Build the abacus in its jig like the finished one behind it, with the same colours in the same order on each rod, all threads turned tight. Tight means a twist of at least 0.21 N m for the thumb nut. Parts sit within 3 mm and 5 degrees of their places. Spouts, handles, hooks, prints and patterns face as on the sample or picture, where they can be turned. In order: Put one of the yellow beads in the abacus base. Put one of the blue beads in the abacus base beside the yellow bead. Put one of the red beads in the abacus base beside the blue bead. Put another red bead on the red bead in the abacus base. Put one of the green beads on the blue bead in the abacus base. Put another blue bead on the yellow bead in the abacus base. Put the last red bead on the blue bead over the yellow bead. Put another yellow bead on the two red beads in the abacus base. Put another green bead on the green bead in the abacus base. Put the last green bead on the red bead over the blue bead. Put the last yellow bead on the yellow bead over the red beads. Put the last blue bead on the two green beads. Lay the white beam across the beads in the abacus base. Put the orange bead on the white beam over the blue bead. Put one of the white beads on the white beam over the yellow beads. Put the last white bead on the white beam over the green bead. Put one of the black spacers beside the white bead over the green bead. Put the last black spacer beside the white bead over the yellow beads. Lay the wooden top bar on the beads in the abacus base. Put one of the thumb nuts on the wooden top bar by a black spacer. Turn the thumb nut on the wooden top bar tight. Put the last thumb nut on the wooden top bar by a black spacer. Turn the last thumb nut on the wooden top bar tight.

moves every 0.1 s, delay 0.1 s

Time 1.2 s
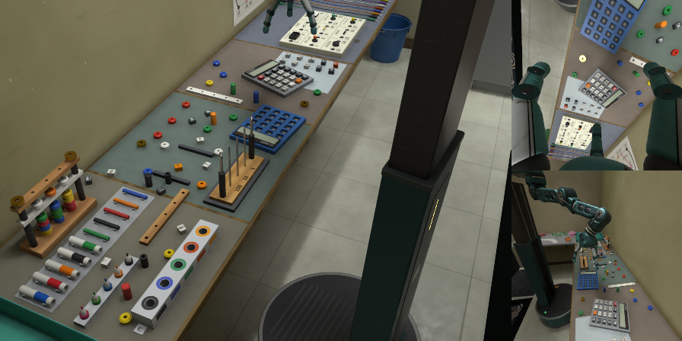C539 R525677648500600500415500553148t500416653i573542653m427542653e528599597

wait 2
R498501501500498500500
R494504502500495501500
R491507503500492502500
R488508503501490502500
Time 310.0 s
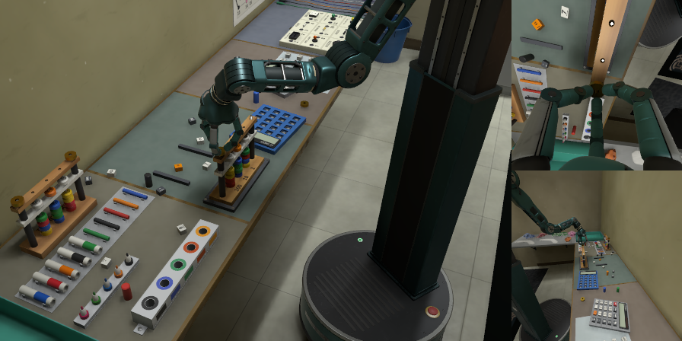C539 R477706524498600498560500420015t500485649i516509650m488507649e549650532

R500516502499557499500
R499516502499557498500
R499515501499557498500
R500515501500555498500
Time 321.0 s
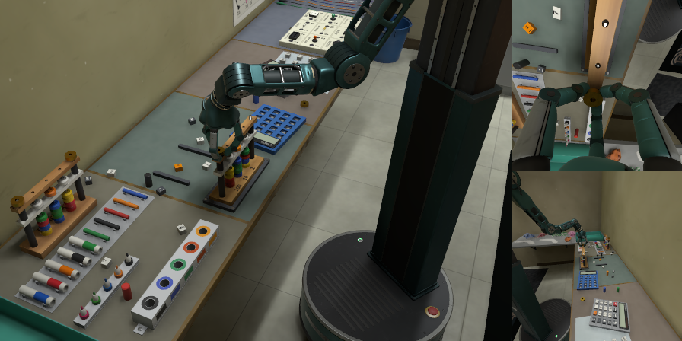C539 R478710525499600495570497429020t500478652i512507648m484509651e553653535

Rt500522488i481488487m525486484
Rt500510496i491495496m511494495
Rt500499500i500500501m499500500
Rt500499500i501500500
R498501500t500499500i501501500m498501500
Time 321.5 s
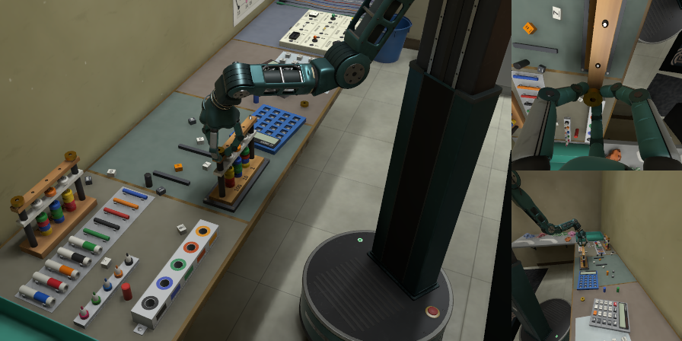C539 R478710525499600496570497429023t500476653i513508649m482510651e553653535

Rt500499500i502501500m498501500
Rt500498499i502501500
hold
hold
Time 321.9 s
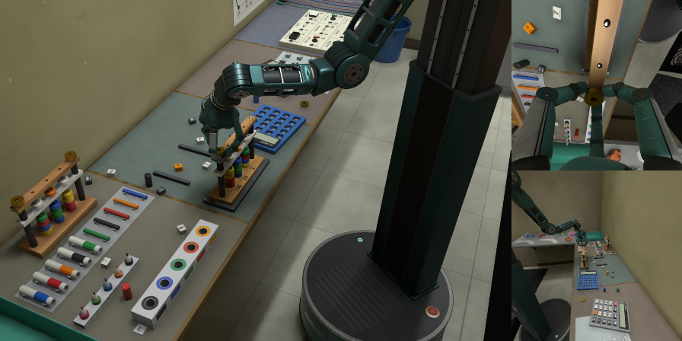C539 R478710524499600496570497429028t500474652i516509648m481511651e553653535

hold
hold
R499501500502495500500
R498503500502487500500
R498503500501472500500i500500501
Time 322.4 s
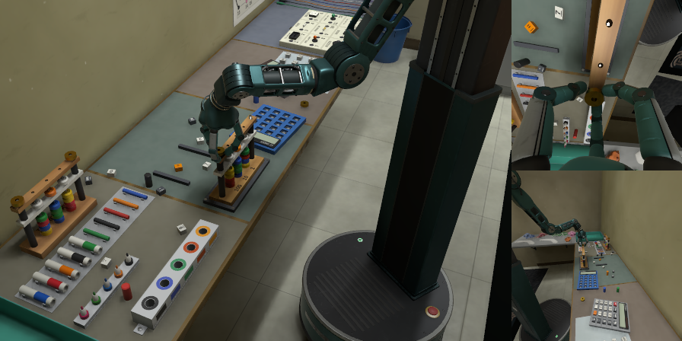C539 R478710524500600498576499435028t500474652i516509648m480511652e553653535

R499503500500459500500
R499503501500459501500t500501500
R498503501499470501500
R498504501499483500500t500503500
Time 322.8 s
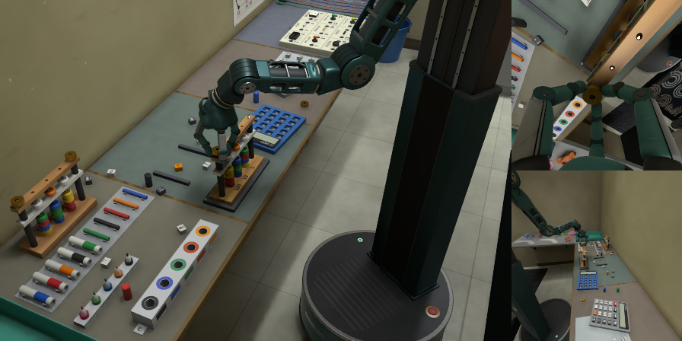C539 R478710524500600498598499479029t500472653i515509648m480511652e558655539

R499506500500493500500
R500507500t500504499
R500508500t500504499
Ri501501503
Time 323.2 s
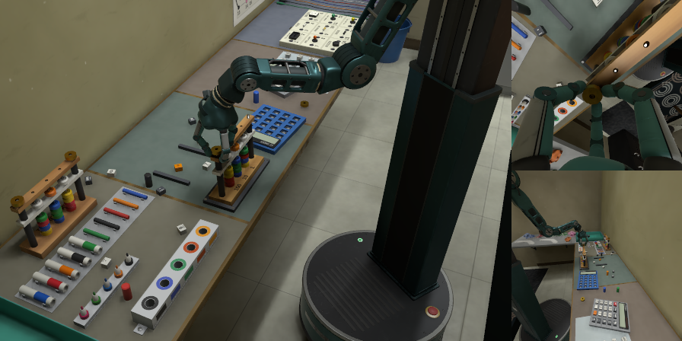C539 R477710525500600498599500485028t500473653i515509647m480511652e558656539

Rt500504499
Rt500505499
Ri502501504
Rt500504499i509505507m500500501
Rt500502499i509505505m502499501
R499507500t500501499i508505505m503498501
Rm504498500
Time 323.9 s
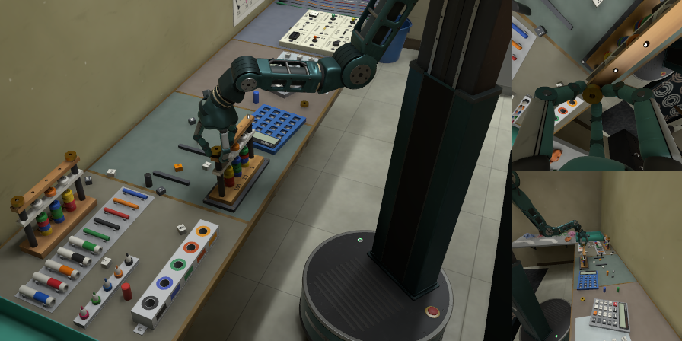C539 R477710524500600498599500485029t500473653i516509648m481511652e558655539

Rt500504499i504503504m503498499
Rt500514495i492496498m514492492
Rt500523490i482490491m524486484
Rt500527486i477487486m526485480
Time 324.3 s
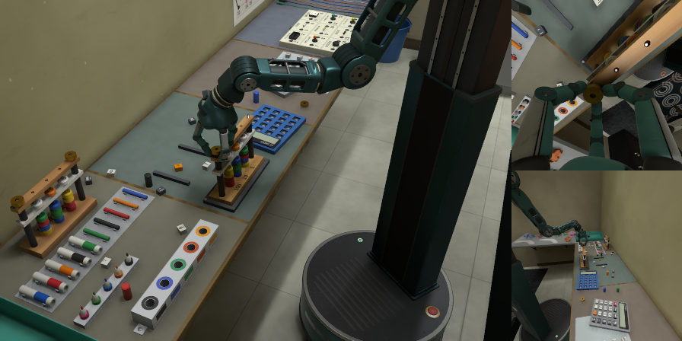C539 R477710524500600498599499485022t500474653i515509648m488507650e558655539

R498501500i478487487m522487483
Rm522488484
Ri479488488
hold
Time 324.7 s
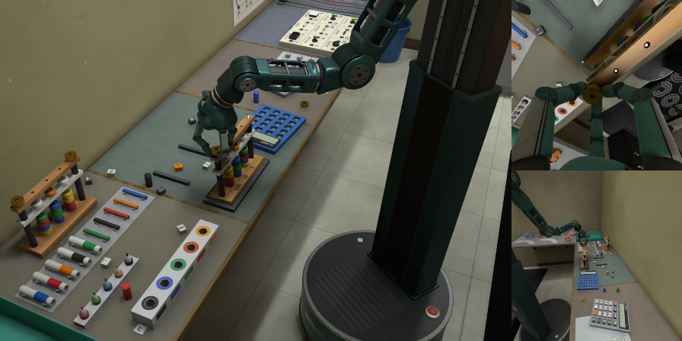C539 R477710524501600499599499485020t500475652i514508647m489506649e558655539

hold
R500500500500500500500
hold
hold
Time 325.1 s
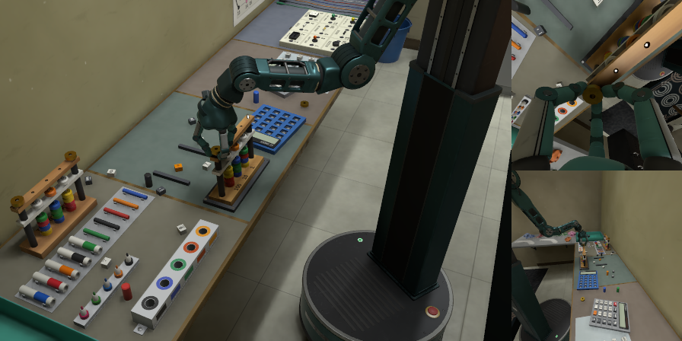C539 R477710524501600499599499485020t500475652i514508647m489506649e558655539

hold
R500500500500500500500
hold
hold
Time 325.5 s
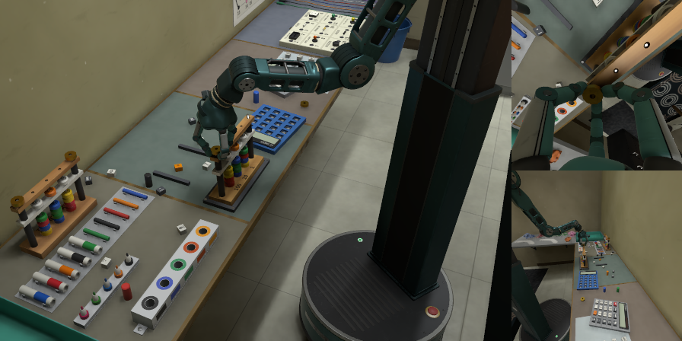C539 R477710524502600499599498486020t500475652i514508647m489506649e557655539

hold
Rt500523489i481488489m519489487
Rt500511496i491494496m509495495
Rt500499500i500500501m499500500
Ri501500500
Rt500499500i501501500m499501500
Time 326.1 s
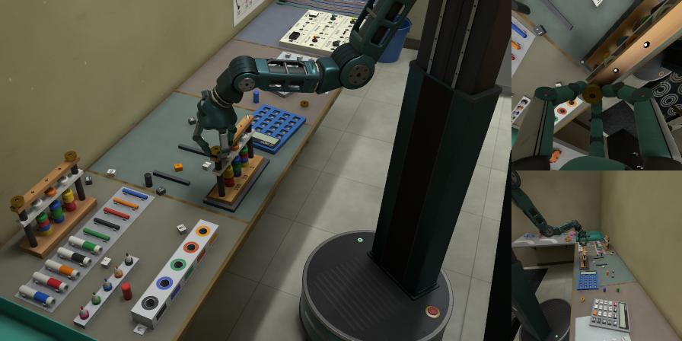C539 R477710524501600499599498485023t500472653i515509648m488507650e557655539

hold
Rt500501499
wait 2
R500502500t500502499m500500499
R500503500499498501500
R501503500499496501500m501500499
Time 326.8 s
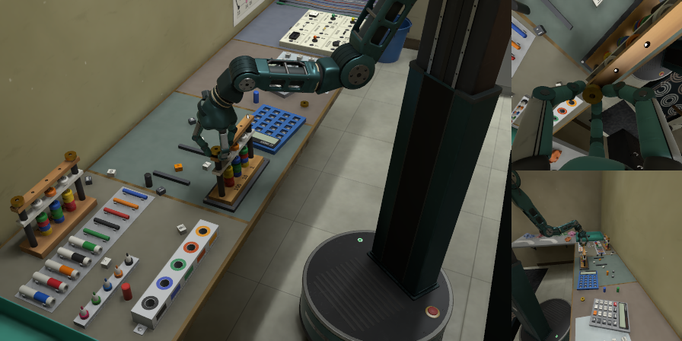C539 R477710524501600499599499486024t500472652i516509647m487507650e558655539

R500503500499495500500i500500501
R499503500500495500500
R499503501500496500500
R499504500t500503500
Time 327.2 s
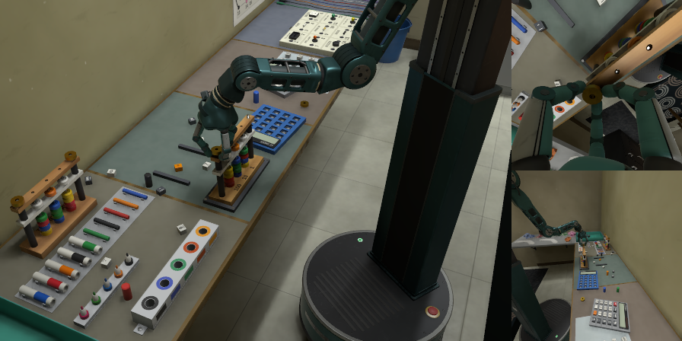C539 R477710524500600498600499492024t500472652i515509646m487507649e558656540

R499505500i501500502
R499506500
R499507500t500503499
R499508500i501501503
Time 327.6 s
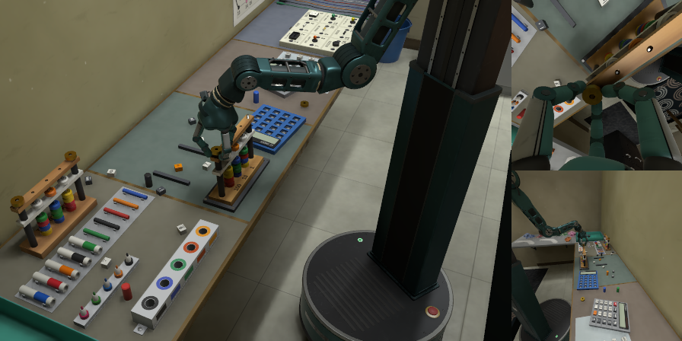C539 R477710524500600498600500493023t500472653i515509646m488507649e558656540

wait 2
R499507500t500501500i510506507m497502503
Rt500506498i504502504m500500501
Rt500515494i492495499m512493494
Rt500524489i481489491m524486483
Rt500524488i479488488m524486482
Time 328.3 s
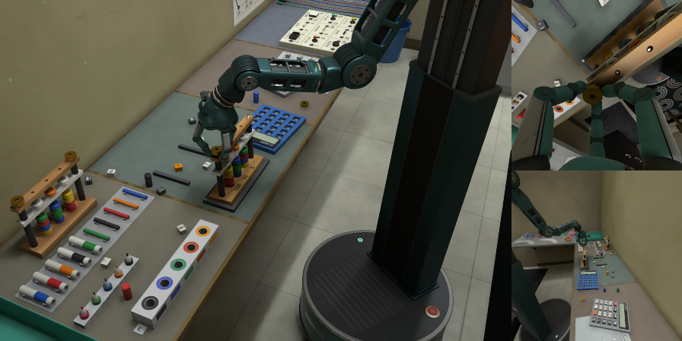C539 R477710524500600498600500493021t500475652i515509646m489507650e558656540

Rt500524489i479488489
hold
R499506500499501500500t500524489m523487483
R499507500500507500500
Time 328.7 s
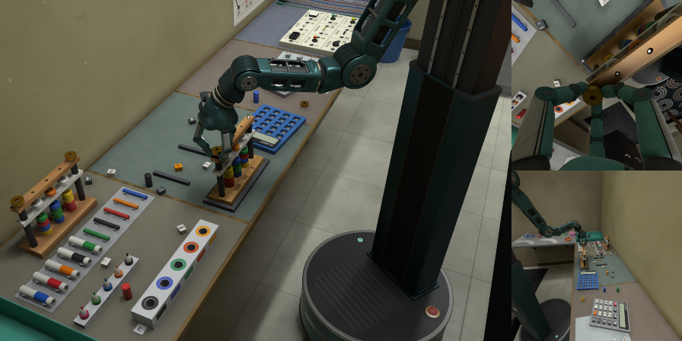C539 R477710525500600498600500493019t500475651i514508646m489506649e558656540

R499507500500514499500
R499507499500522499500
R499507500500526500500
R498507500500523500500
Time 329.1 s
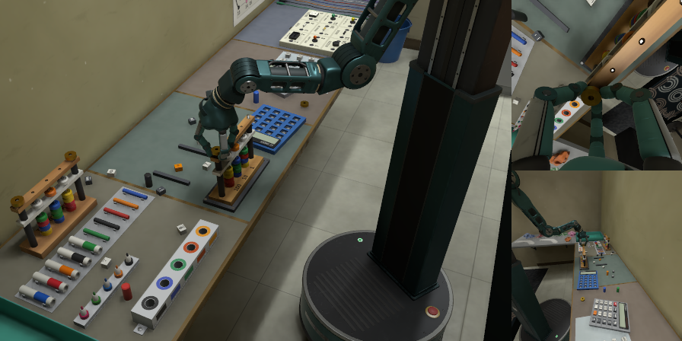C539 R478710524500600498595499468018t500473652i511506646m490506649e557655538

R498507500500517500500t500527487i484491491m522488484
R498507500500510499500
Ri487492492m521488485
hold
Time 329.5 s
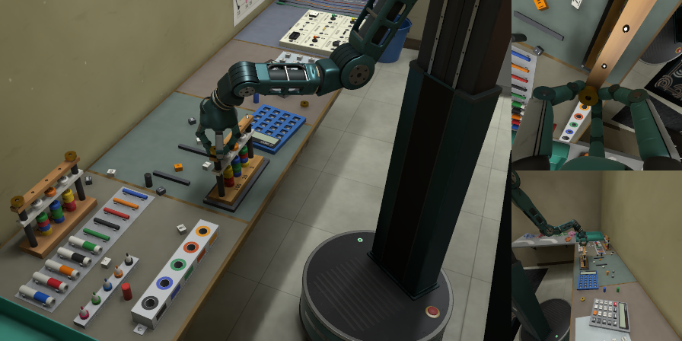C539 R478710524499600498589499455017t500471653i508505645m490506649e556654537

Ri488492492m520487485
R498501500500500500500t500529486i489492492m520487485
Ri489492492m519487485
Ri489491492m519486485
Ri489491492m519486485
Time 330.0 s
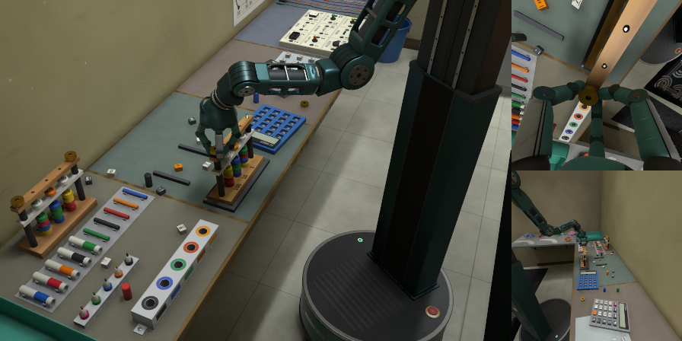C539 R477710524500600498590499456017t500471653i508505645m490506649e556655537

R499502499i489491493m519486486
R500500500500500500500i489491493m518485486
R499500500i489491493m518485486
Ri489490492m518485485
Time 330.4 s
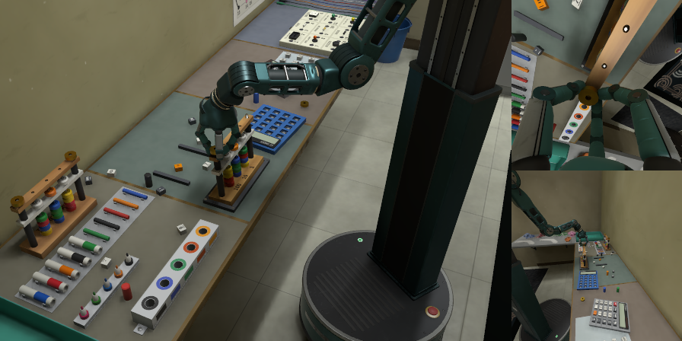C539 R478710524500600497590499456017t500471653i509505646m490506649e556655537

Ri489490492m518484485
Ri489490492m517484485
R500500500500500500500i490490492m517484485
Ri490489492m517483485
Ri490489492m517483486
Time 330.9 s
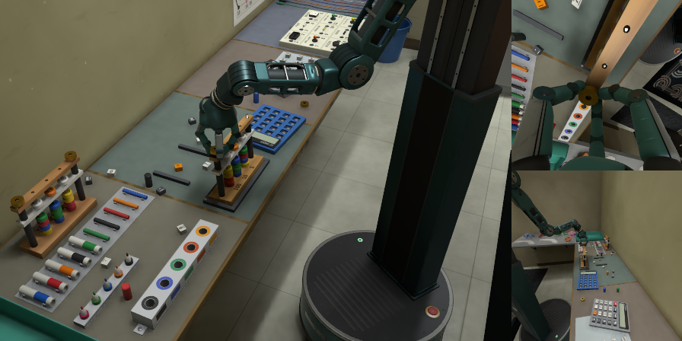C539 R478710524500600497590498457017t500471653i509505646m490506649e556655538

Ri490489492m516483486
Rt500525488i491492493m514486488
R499503500500502500500t500511496i496496497m506494495
R499506500501503500500t500499500i500500501m499500500
R500507500501503500500t500499500i501501500
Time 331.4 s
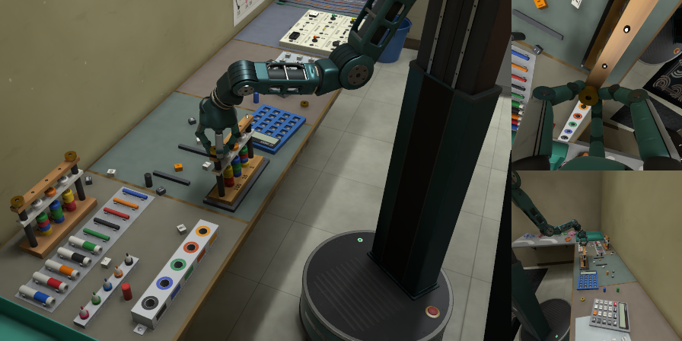C539 R477710525500600497589499455017t500470653i509505645m490506649e556654537

R500507499t500499500i502501501m498501501
Rt500499499i503502501m498501500
Rt500497500i506504503m495503501
Rt500493499i517510507m483510502
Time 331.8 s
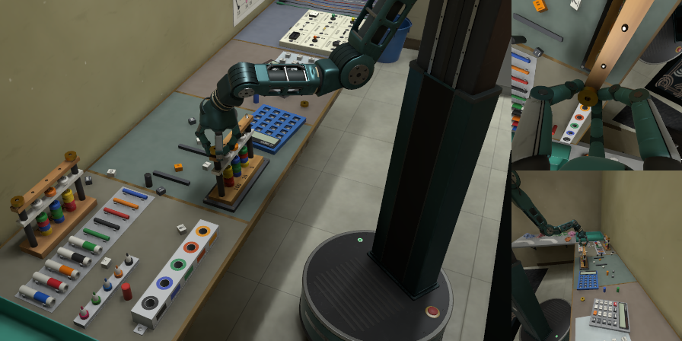C539 R477711524500600498589500454020t500468653i509505643m489506649e556654537

R500505500t500494500i523513509m478512503
Rt500498500i527515510m478512502
Rt500503500i527516509m492505501
Rt500505500i525514508m500500501
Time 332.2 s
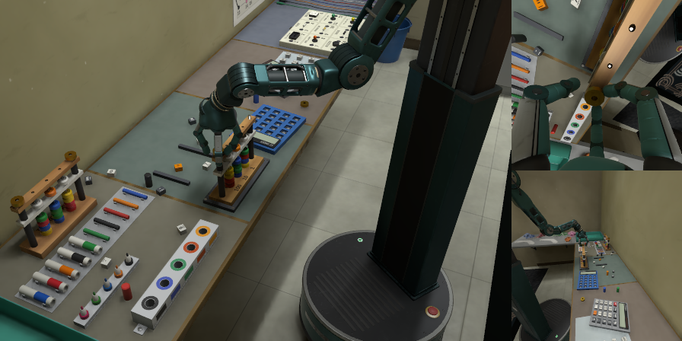C539 R477710524499600498589500454050t500463652i522513648m468518652e556654537

Ri523513507m504498501
R503509502i521512506
R504510501i518511506m502499500
hold
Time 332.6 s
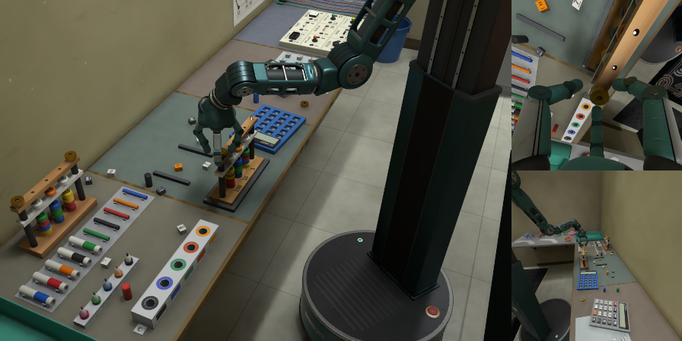C539 R477710524500600499589500454053t500467652i532518651m470517653e555654536

R505511501i515509505
Ri514508505
R506512501i513508505
R506512501
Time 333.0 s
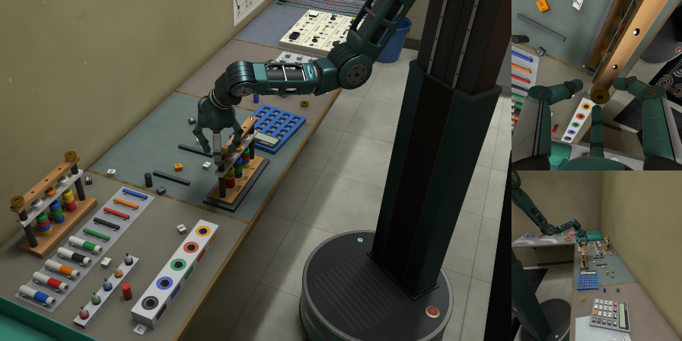C539 R477709524500600499589500454052t500467652i532518653m471517653e555654536

Ri513507504
R506513500
R506513500i513507503
hold
Ri512507503
hold
Ri512507503
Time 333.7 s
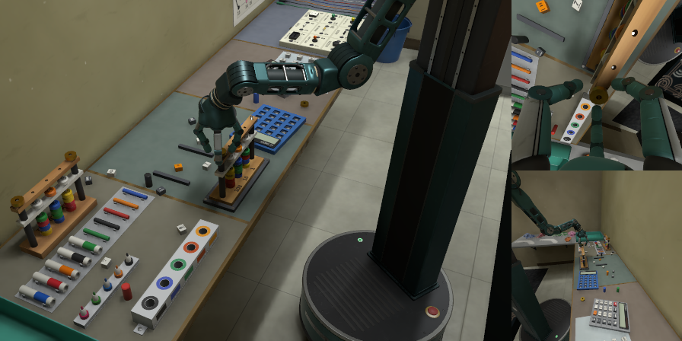C539 R477709524500600500589500454051t500467652i530517653m471517653e555654536

Ri512507503
hold
Ri512507503
Ri511507503
Rt500501500i506503502m502499500
R505509499i499500500m502499499
R505506499t500509497i488493496m511493496
R500501500t500518494i476486490m522487490
R496493502t500526489i467481482m530482483
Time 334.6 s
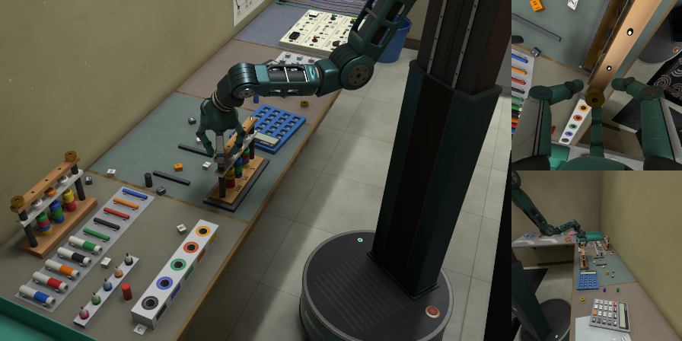C539 R478711524501600499589499454040t500472651i525514651m477514651e556655537

R496493502499500501500t500496502i505503502m495503503
Rt500495503i507504504m490506505
Rt500494503i510506505m486508507
Rt500497502m492505504
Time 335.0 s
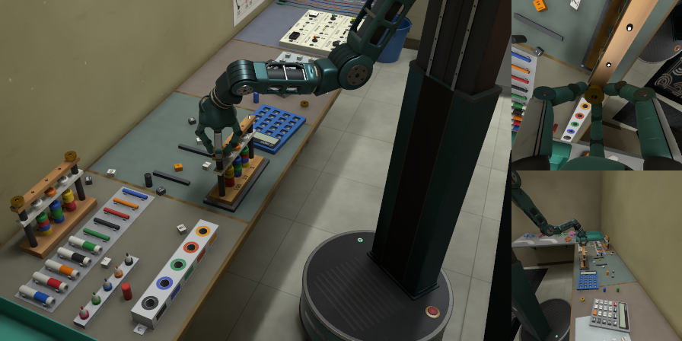C539 R477709524500600498589499454036t500473652i523513652m479512651e556654537

R501501500t500499500i501501500m498501500
Rt500501499m502499499
Ri498499499
hold
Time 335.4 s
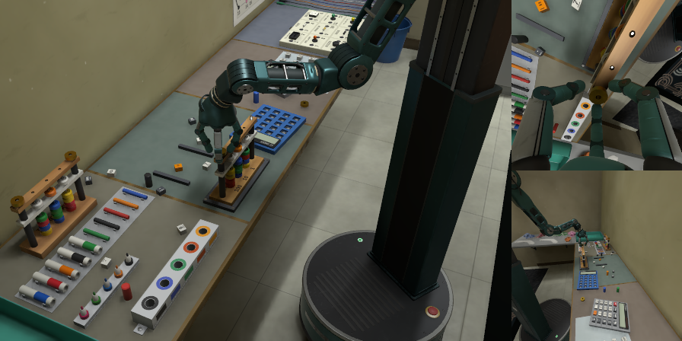C539 R477709524500600498589499454041t500472652i525514652m475514653e556654537

Rt500501500i498499500m502499500
R501493500501500500500t500507500i494496500m506496500
R503485500502500499500t500511500i490494500m511494500
R502485499502495500500t500512500i490494500m511494500
R501493500501488500500t500504500i497498499m503498499
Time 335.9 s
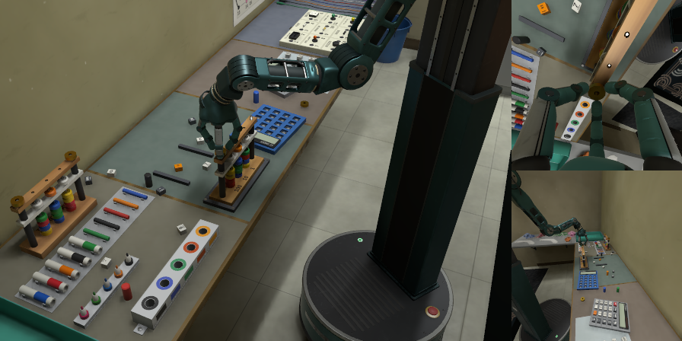C539 R478704524500600500590500456022t500481652i517510653m484509653e556654537

R501499500501479500500t500509496i488493494m512493494
R500500501500472500500t500503500i497498500m503498500
R500501500500473500500t500506498i493496497m508496497
R500503500500479500500t500511495i486492492m515492491
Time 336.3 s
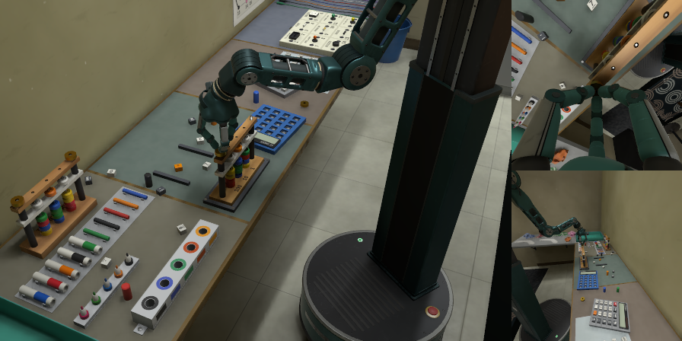C539 R478704524500600500599500488008t500487651i510506651m490506651e559656539

R500503500500488500500t500500501i501500501m499501501
Rt500502499i496498498m504498498
Rt500495503i505503504m495503504
Rt500499501i501501501m499500501
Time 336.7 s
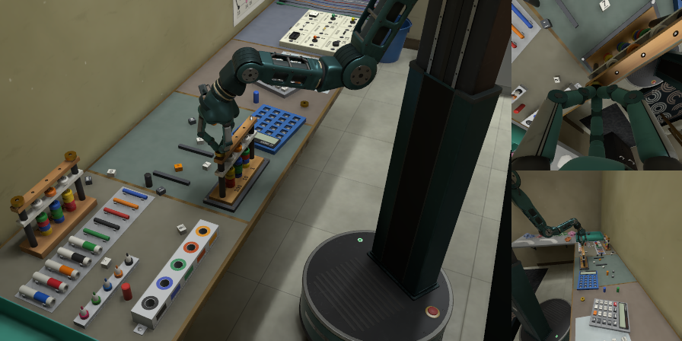C539 R478705524500600501600500499004t500489651i509505650m492505651e559656540

Rt500497502i504502503m496502503
R500503500500506500500
R500507500500515500500
R500508500500530499500t500498502
R500508500500545499500m497502501
